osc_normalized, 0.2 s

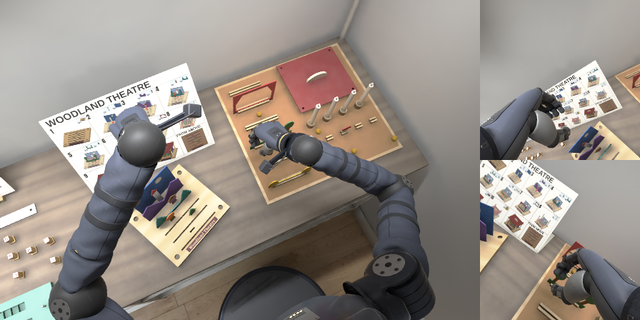R 529 -228 138, 10 14 -99, 100 -2 9, 17, tips 15 31 124, 24 62 125, 6 63 125, -10 40 66, -22 40 59. L 610 25 385, 0 0 -100, -100 0 0, 30, tips 15 -24 124, 21 -69 126, 4 -69 125, -12 -70 122, -27 -72 109. Base. Camera 249 27 1083, 28 -19 -94, -56 -83 0

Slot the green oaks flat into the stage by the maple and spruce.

[0.036, -0.285, 0.038, 0.033, 0.005, -0.083, 0.64, 0.000, 0.000, 0.000, 0.000, 0.000, 0.000, 0.000, 0.000, 0.000, 0.000, 0.000, 0.000, 0.000, 0.000, 0.000, 0.000, 0.000, 0.000, 0.000, 0.000, 0.000, 0.39, 0.000, 0.000, 0.000, 0.000, 0.000, 0.000, 0.000, 0.000, 0.000, 0.000, 0.000, 0.000, 0.000, 0.000, 0.000, 0.000, 0.000, 0.000]
